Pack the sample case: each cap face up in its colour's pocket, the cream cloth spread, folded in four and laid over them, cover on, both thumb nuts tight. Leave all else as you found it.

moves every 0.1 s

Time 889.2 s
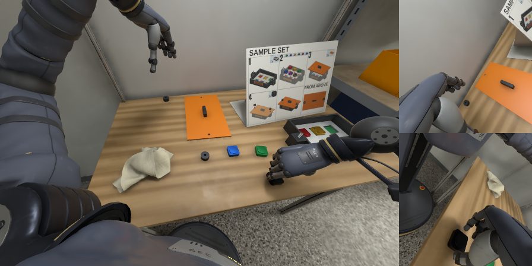C549 R560597293496599514401498487026t515518625i515575625m507544574r490540566l479539560e635544232 L472538359500600500466500406096t515512623i521394624m504394625r487393622l472396602e400537321 E520549

R500512500t500504500i500495500
R500507500t500504500
R500503500t500502500i500498500
Rt500507499i501493499m500500498r500500498l500501499
Rt500509498i501491498m500500497r500500497l500500497
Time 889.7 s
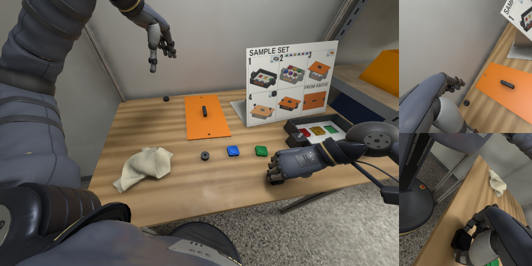C549 R560600293496599514401498487022t515520625i515572625m507544574r490540566l479539559e635545232 L472537359500600500466500406096t515512623i521394624m504394625r487393622l472396602e400537321 E520549

R500498500t501512498i502488498m500500497
R500490500t501513497i501487497m500500497r500500497l500500497
R501479500t501514497i501486497m500500497r500500497
R505466502t501515497i501485497m500500497l501501498
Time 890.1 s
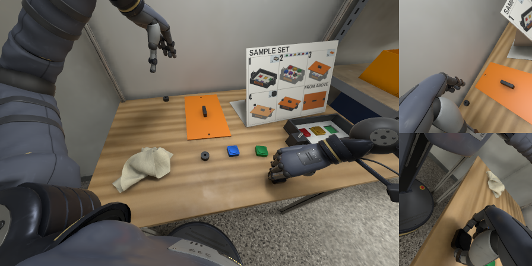C549 R560597293496599514401498487021t515521624i515571625m507544570r490540562l479539556e635544232 L472537359500600500466500406096t515512623i521394624m504394625r487393622l472396602e400537321 E520549

R510457504499502500500m500500497r500500497l501501498
R521462509499508500500e500488491
R531474514500515500500t501513497i502487497m500500497r500501497l500500498e502493483
R539485517500523500500t501511498i502489498m500500497l500500498e503498477
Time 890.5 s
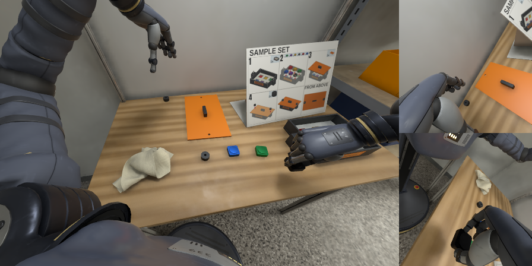C549 R567581296498599514400498495021t515521624i515571625m507544567r490540559l479540554e635540227 L472538359500600500466500406096t515512623i521394624m504394625r487393622l472396602e400537321 E520549

R544491518500528500500t501509498i502491498m500500497r500501498e502500477
R548496521500530500500i501491498m500501498r499501498l500501499
R552499523500531499500m500501498l500501499
R554500523500530499500t501511498i501490498r499501499
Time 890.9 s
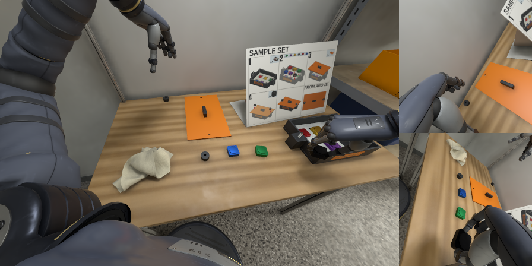C549 R590578306504599513409498541022t515521624i515571625m507545563r490542557l479541552e636541219 L472538359500600500466500406096t515512623i521394624m504394625r487393622l472396602e400537321 E520549

R554500523501530499500t500513498i501488498r500502499l500501499
R554500524501530499500i502487497
R554500524500530499500t501513498
R552500524500530499500t501512498i501488497e499494505
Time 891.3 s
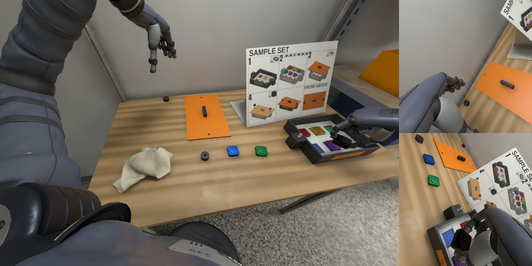C549 R613578316509599510435498576022t515521624i516571625m507545563r490543556l478542551e636542217 L472538359500600500466500406096t515512623i521394624m504394625r487393622l472396602e400537321 E520549

R549502523500530499500t501511498i501489498
R542503520501528499500i501490498
R535506516501525499500
R527509512500518499500t501510498i501490498
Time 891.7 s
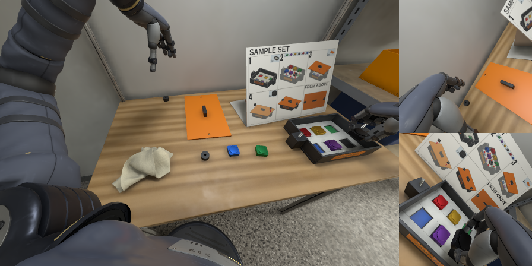C549 R632579324513599505472498596022t515521624i515571625m507545563r490543556l478542551e636539220 L472537359500600500466500406096t515512623i521394624m504394625r487393622l472396602e400536321 E520549

R522512510500511499500i501491498
R516518508
R512523506
R506523503t501511498i501489498
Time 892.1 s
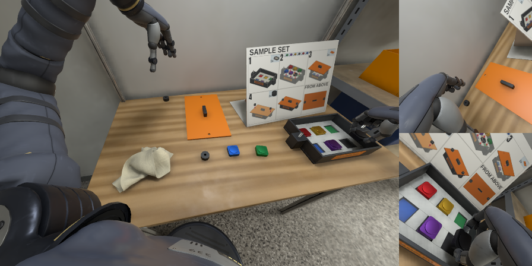C549 R640587327514599504481499598022t515521624i515571625m507545563r490543556l478542551e636541223 L472537359500600500466500406096t515512623i521394624m504394625r487393622l472396602e400536321 E520549

R502519501t501512498i501488498
R500511500t501513497i501487497
Rt501512498
Rt501511498i502489498
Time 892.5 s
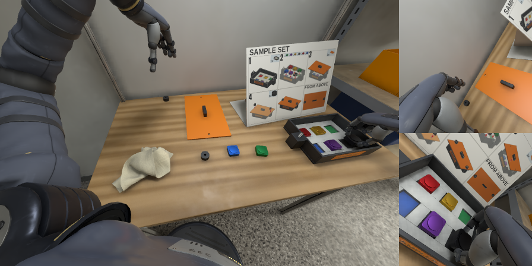C549 R641592328514599504481499598021t516521624i514571625m507545563r490543556l478542551e636543223 L472537359500600500466500406096t515512623i521394624m504394625r487393622l472396602e400536321 E520549

hold
R500500500t500510498i502491498
R500503501498500497500
R500506502496501493500
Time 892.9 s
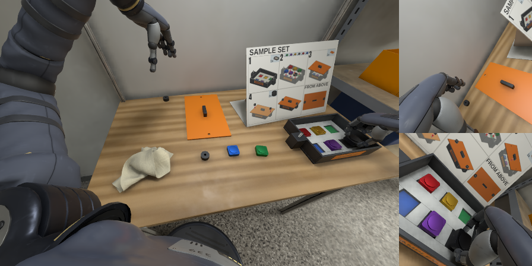C549 R641593328515599503481500598022t516521624i516571625m507545563r490543556l478542551e636543224 L472537359500600500466500406096t515512623i521394624m504394625r487393622l472396602e400536321 E520549

R500506502495501492500t501511498i501489498e499494510
R500506501495500493500t501514497i501487497e498492509
R499505500497499495500i501486497e499497507
R499504500498500498500e500502503
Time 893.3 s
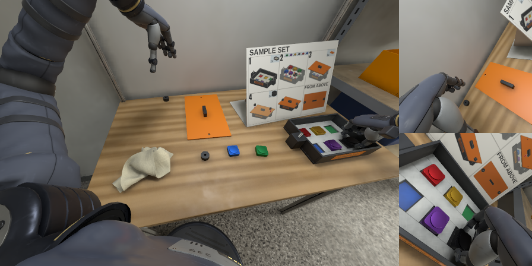C549 R641595328525597497482508598021t516521624i515571625m507545563r490543556l478542551e635541227 L472538359500600500466500406096t515512623i521394624m504394625r487393622l472396602e400537321 E520549

R498502501e500500502
R497501502e499497503
R496500503501500501500e499498501
R497499502502500503500t501512498i502487498e500501498
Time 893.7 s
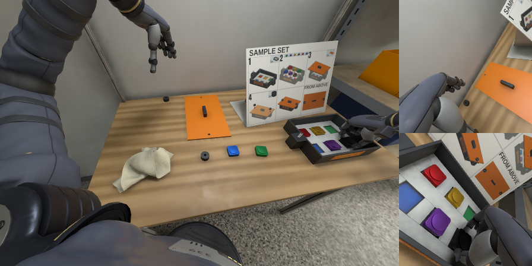C549 R640596329525597496482509598021t516521624i515571625m507545563r490543556l478542551e635541228 L472538359500600500466500406096t515512623i521394624m504394625r487393622l472396602e400537321 E520549

R500500500504500506500
R503500499506500508500t500510498i501492498
R503501498505500507500t500504499i500498499
R502500499504500504500t499500500i500501500
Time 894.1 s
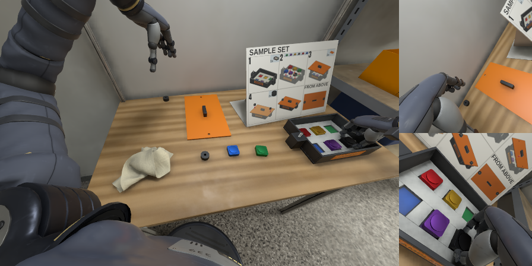C549 R640596329516599503482500598023t516520624i515571625m507545563r490543556l478542551e635543225 L472537359500600500466500406096t515512623i521394624m504394625r487393622l472396602e400536321 E520549

R500499500502500502500t500498500i500502500
R499497501t500497500i500503500
R499497500t500497500i500504500
Rt500497500
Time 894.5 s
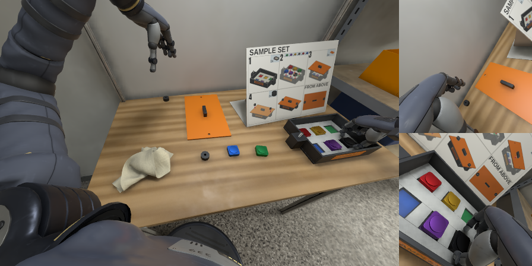C549 R640595329514599505481498598028t515517624i515574625m507545563r490543556l478542551e636543224 L472537359500600500466500406096t515512623i521394624m504394625r487393622l472396602e400536321 E520549

R500500500t500499500i500503500m500499503r500498502l500499502
Rm500499506r500497504l500499503
R500499500t500501500r500498507l501498506
R500490500m500500506l500499504
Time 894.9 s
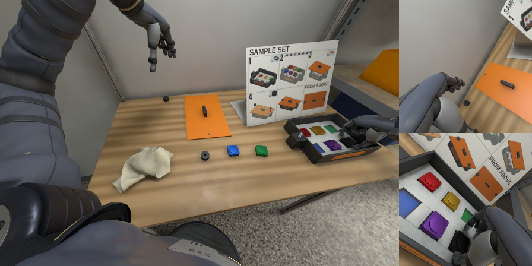C549 R640595329514599504482498598029t515516624i515577625m507544568r490541560l478540554e636543224 L472537359500600500466500406096t515512623i521394624m504394625r487393622l472396602e400537321 E520549

R498479499m500500506r500500503l500500503
R490468498r500500502l500500502
R479462498t500496500i500504500r500500502
R463468496500503500500r500500502
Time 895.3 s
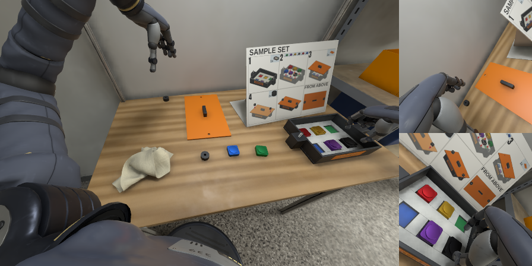C549 R636583328514599505482498598030t515516624i515578625m507544573r490541564l478540558e635540223 L472537359500600500466500406096t515512623i521394624m504394625r487393622l472396602e400536321 E520549

R449479495499506500500r500500502l501500501e498486500
R443489494499507500500
R441496494500506500500
R440500494500506501500l500499501
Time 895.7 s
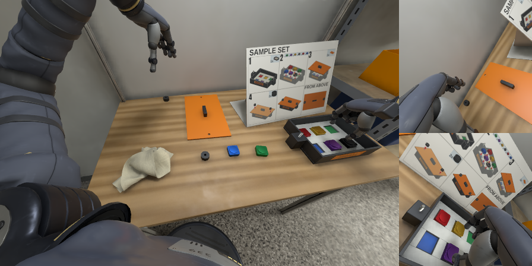C549 R616577326515599503489499599034t515512624i515581625m507544574r490541566l479540559e635535225 L472537359500600500466500406096t515512623i521394624m504394625r487393622l472396602e400537321 E520549

R440500494500506501500
R440500494500506501500e493485525
R440500494500506501500e490482530
R441501494500506500500e486481536
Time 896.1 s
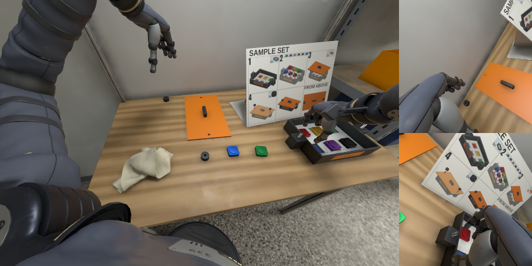C549 R590578323514599502498498600035t515512624i515581625m507544574r490541566l478539560e632530235 L472538359500600500466500406096t515512623i521394624m504394625r487393622l472396602e400537321 E520549

R442502494500507500500e482482541
R446504495500507501500e478483542
R451509495500506501500
R461515496500504501500
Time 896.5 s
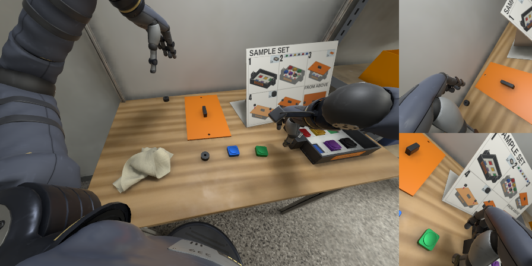C549 R564580321515599501509497600035t515512624i515581625m507544574r490541566l478539560e623523252 L472538359500600500466500406096t515512623i521394624m504394625r487393622l472396602e400537321 E520549

R472519497
R485520498
R495519499
R499512500
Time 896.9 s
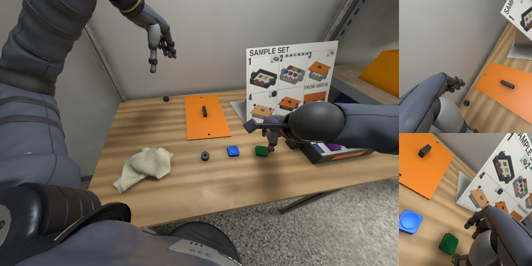C549 R556588320514599501510498599035t515512624i515581625m507544574r490541566l478539560e619525260 L472538359500600500466500406096t515512623i521394624m504394625r487393622l472396602e400537321 E520549

hold
hold
hold
R500507499t500503500i500497500
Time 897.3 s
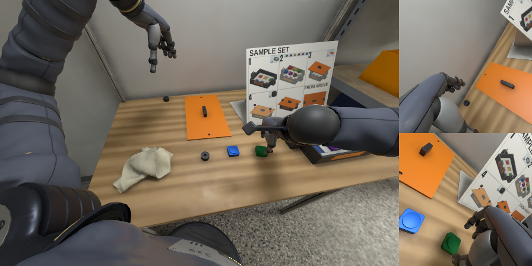C549 R556589320514599501510497599035t515512624i515581625m507544574r490541566l478539560e619526261 L472538359500600500466500406096t515512623i521394624m504394625r487393622l472396602e400537321 E520549

R499514499t500508500i501493500m500500499r500500499l500500499
R499518499t500503500i500498500m499500501r500499500l501500500e498505505
R499517500t500507499i501493499m500500499r500500499l501500499e498505505
R499515499t500504500i500495500m500500501r500500501l500500501
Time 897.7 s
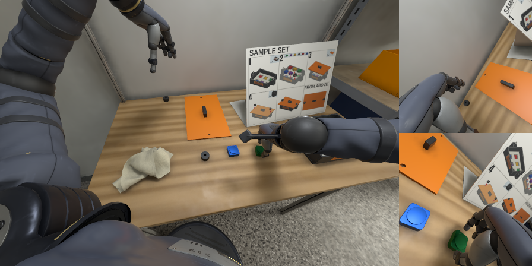C549 R555597320514599501510498599025t515519624i516574625m506544573r490540565l479539559e619528263 L472538359500600500466500406096t515512623i521394624m504394625r487393622l472396602e400537321 E520549

R500513499
R500508500t499503500i499498500
R500504499499500500500t500501500i500498500
Rt501507499i501492499m500500498r500500498l501500498
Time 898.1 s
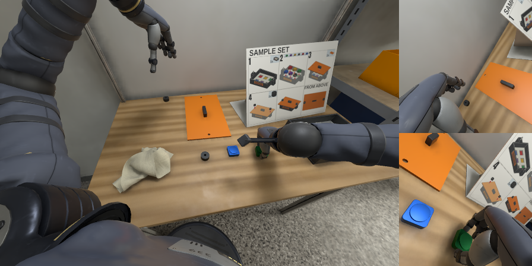C549 R555599320514599500510498599022t515521624i515573625m507544574r490540566l478539560e619531264 L472538359500600500466500406096t515512623i521394624m504394625r487393622l472396602e400537321 E520549

Rt501508498i501490498m500500497r500500497
R500498500t501510498i501488498m500500497l501500497
R500489500t500512498i501488498m500500497r500500497l501500497
R501478500t501513498i502487498m500500497r500500497
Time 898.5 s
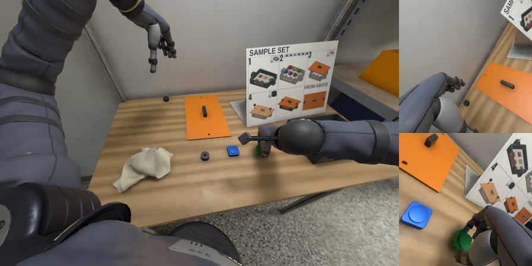C549 R555596319514599500510498599021t515521624i515571625m507544570r490540563l479539556e618530263 L472538359500600500466500406096t515512623i521394624m504394625r487393622l472396602e400537321 E520549

R506464500t501515497i502486497m500500497r500500497l500500498
R514455499t501514497m500500497r500500497l500500498e506478477
R531460497500497500500t501512498i501487497m500500497l500500498
R547472495500495500500t501511498i501488497m500500497r500501497l500501498
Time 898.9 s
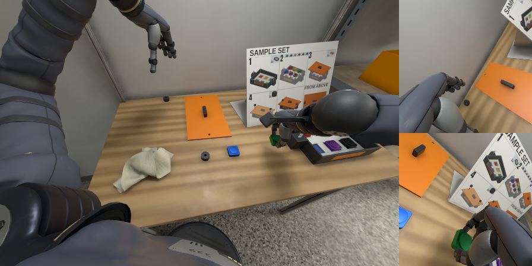C549 R565580319514599501507498600021t515521624i515571626m507544566r490540560l479539554e623523253 L472538359500600500466500406096t515512623i521394624m504394625r487393622l472396602e400537321 E520549

R558486495500494500500i501489497m500500497l500501498
R562494497500494500500t501510498i501490498r500501498
R562499501500494500500m500501498l500501499e516518453
R560500507500494500500t501513497i502488497r499501499l500501499
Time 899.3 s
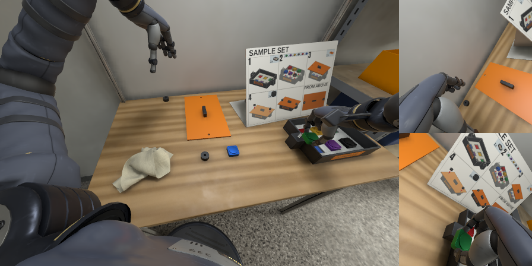C549 R590578319513599502499498600021t516521624i515571625m507544563r490541557l478540552e633531230 L472538359500600500466500406096t515512623i521394624m504394625r487393622l472396602e400537321 E520549

R559500515500494499500i502487497
R557500521500494499500r500501499l500501499
R554500528500494499500t501514497i501486497r500501499
R551500533500494500500t501515497
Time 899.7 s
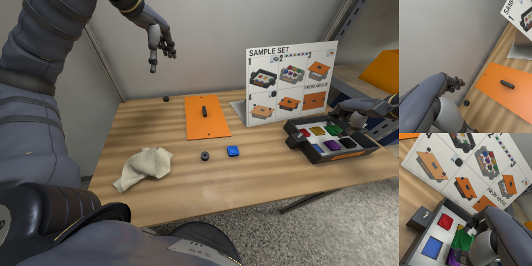C549 R612578327513599503491499600021t516521624i516571625m507545563r490542556l478542551e634535226 L472538359500600500466500406096t515512623i521394624m504394625r487393622l472396602e400537321 E520549

R548502536500494500500r500501499
R545505535501494499500e495500527
R537509530501495499500
R528512523501497499500
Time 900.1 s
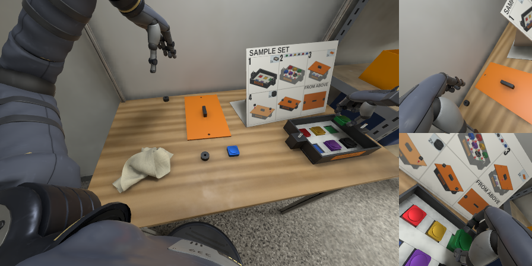C549 R632581342513599504482498598021t516522624i515571625m507545563r490543556l478542551e633536236 L472538359500600500466500406096t515512623i521394624m504394625r487393622l472396602e400537321 E520549

R518519516
R512523510
R506524505
R502520501
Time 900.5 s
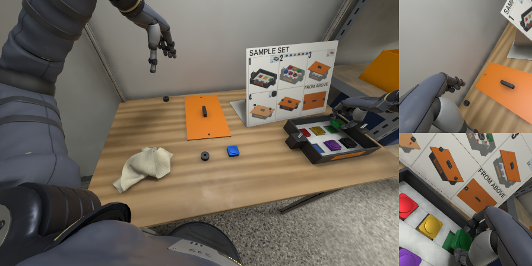C549 R637590346513599504482498598021t516522624i515571625m507545563r490543556l478542551e632540242 L472538359500600500466500406096t515512623i521394624m504394625r487393622l472396602e400537321 E520549

R499511500t500514497
R499503499
hold
hold
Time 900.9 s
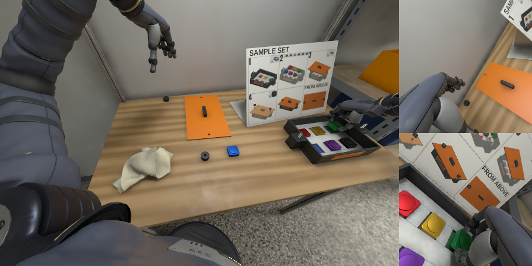C549 R637592346513599505482498598021t515522624i515571625m507545563r490543556l478542551e632542241 L472538359500600500466500406096t515512623i521394624m504394625r487393622l472396602e400537321 E520549

R500503501503499498500
R499506502506499496500
R499507500507500494500
R499506500507500494500e503501489
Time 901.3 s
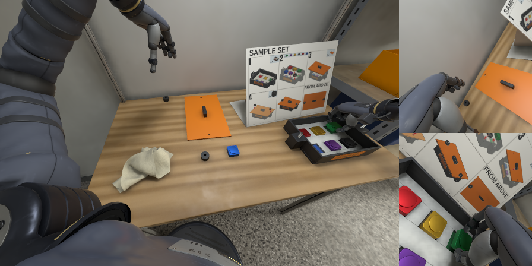C549 R637595347520597513481491598021t515522624i515571625m507545563r490543556l478542551e633543239 L472538359500600500466500406096t515512623i521394624m504394625r487393622l472396602e400537321 E520549

R500505500505500497500e502500492
R499504499e501500497
R499502498e500499498
R498501497
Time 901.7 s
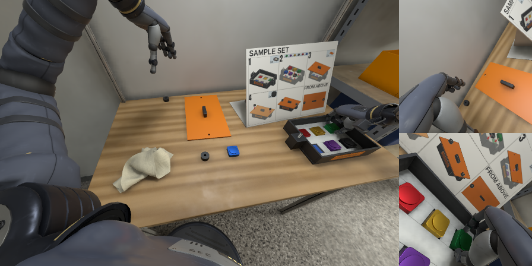C549 R637596346521597515481489597021t515522624i515571625m507545563r490543556l478542551e633543237 L472538359500600500466500406096t515512623i521394624m504394625r487393622l472396602e400536321 E520549

R498499497499500501500
R498499497498500502500
R500500500495500504500
R502501502492500505500t501510498i501489498
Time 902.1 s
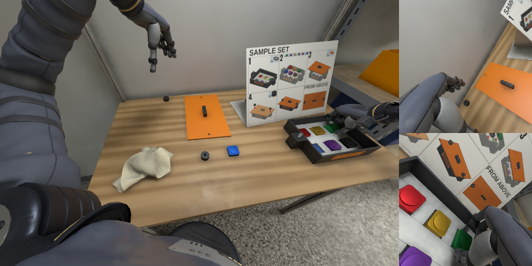C549 R636596346517598510481493598021t515522624i515571625m507545563r490543556l478542551e633542238 L472537359500600500466500406096t515512623i521394624m504394625r487393622l472396602e400537321 E520549

R502502503493500505500t500503500i500496500
R500501502495500503500t500499500i500501500
R499498500t500498500i500502500
R499496499t500497500i500503500
